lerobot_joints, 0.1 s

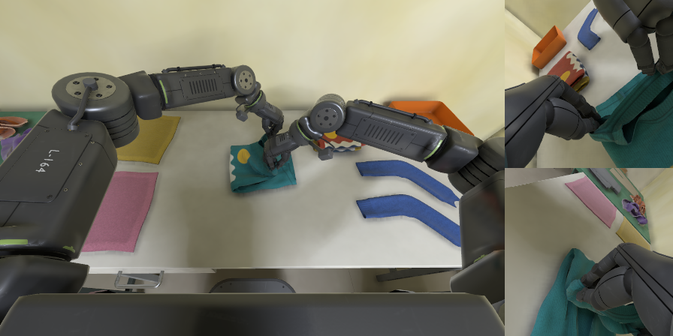R joints 75 46 -81 111 97 -58 -31, 440 -64 878, 0 0 -100, 0 100 0, 0, tips 12 32 105, 18 42 106, 4 42 106, -11 38 103, -24 40 92. L joints 92 11 -106 65 126 -49 -48, 567 -62 876, 0 1 -100, -4 100 1, 0, tips 11 -36 104, 18 -43 106, 2 -41 104, -10 -38 102, -23 -40 92. Torso joints 650. Base. Head 0 54. Camera 127 -1 1310, 58 0 -81, 0 -100 0
{"right_j1.pos": 74.8, "right_j2.pos": 45.9, "right_j3.pos": -81.4, "right_j4.pos": 111.1, "right_j5.pos": 97.1, "right_j6.pos": -58.4, "right_j7.pos": -30.6, "right_grip.pos": 0, "right_thumb_x.pos": 12.4, "right_thumb_y.pos": 31.9, "right_thumb_z.pos": 104.5, "right_index_x.pos": 18.5, "right_index_y.pos": 42.1, "right_index_z.pos": 105.5, "right_middle_x.pos": 4.2, "right_middle_y.pos": 42.3, "right_middle_z.pos": 106.0, "right_ring_x.pos": -10.5, "right_ring_y.pos": 37.8, "right_ring_z.pos": 102.6, "right_little_x.pos": -23.7, "right_little_y.pos": 40.0, "right_little_z.pos": 92.1, "left_j1.pos": 92.4, "left_j2.pos": 11.4, "left_j3.pos": -105.6, "left_j4.pos": 65.1, "left_j5.pos": 125.9, "left_j6.pos": -49.4, "left_j7.pos": -48.3, "left_grip.pos": 0, "left_thumb_x.pos": 11.4, "left_thumb_y.pos": -35.6, "left_thumb_z.pos": 104.2, "left_index_x.pos": 18.1, "left_index_y.pos": -42.6, "left_index_z.pos": 105.6, "left_middle_x.pos": 2.3, "left_middle_y.pos": -41.5, "left_middle_z.pos": 104.3, "left_ring_x.pos": -10.4, "left_ring_y.pos": -38.0, "left_ring_z.pos": 102.0, "left_little_x.pos": -23.3, "left_little_y.pos": -39.6, "left_little_z.pos": 91.9, "t1.pos": 649.8, "forward.pos": 0.0, "left.pos": 0.0, "turn_left.pos": 0.0, "pan.pos": -0.1, "tilt.pos": 54.3}

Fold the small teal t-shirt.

{"right_j1.pos": 73.2, "right_j2.pos": 48.5, "right_j3.pos": -83.0, "right_j4.pos": 110.7, "right_j5.pos": 97.4, "right_j6.pos": -56.6, "right_j7.pos": -34.5, "right_grip.pos": 0, "right_thumb_x.pos": 18.3, "right_thumb_y.pos": 71.1, "right_thumb_z.pos": 79.1, "right_index_x.pos": 14.1, "right_index_y.pos": 18.4, "right_index_z.pos": 92.3, "right_middle_x.pos": 4.1, "right_middle_y.pos": 29.4, "right_middle_z.pos": 98.4, "right_ring_x.pos": -10.5, "right_ring_y.pos": 37.7, "right_ring_z.pos": 102.6, "right_little_x.pos": -23.5, "right_little_y.pos": 40.7, "right_little_z.pos": 92.0, "left_j1.pos": 90.0, "left_j2.pos": 8.2, "left_j3.pos": -106.0, "left_j4.pos": 62.0, "left_j5.pos": 125.2, "left_j6.pos": -47.7, "left_j7.pos": -48.7, "left_grip.pos": 0, "left_thumb_x.pos": 18.8, "left_thumb_y.pos": -73.4, "left_thumb_z.pos": 78.6, "left_index_x.pos": 15.1, "left_index_y.pos": -19.5, "left_index_z.pos": 92.6, "left_middle_x.pos": 4.3, "left_middle_y.pos": -31.9, "left_middle_z.pos": 98.3, "left_ring_x.pos": -10.4, "left_ring_y.pos": -38.4, "left_ring_z.pos": 101.7, "left_little_x.pos": -22.6, "left_little_y.pos": -40.0, "left_little_z.pos": 91.8, "t1.pos": 650.8, "forward.pos": -0.2, "left.pos": 0.0, "turn_left.pos": 0.0, "pan.pos": -0.1, "tilt.pos": 54.3}
